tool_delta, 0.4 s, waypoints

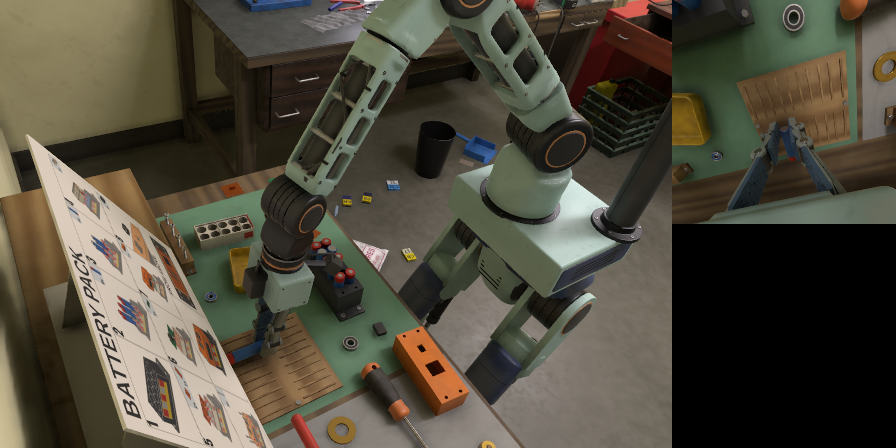R -36 756 542, -11 99 -6, 51 0 -86, 17. Base. Camera 795, 7 67 74, 99 -11 0

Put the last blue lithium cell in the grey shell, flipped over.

R529492461521525473492 B500500500
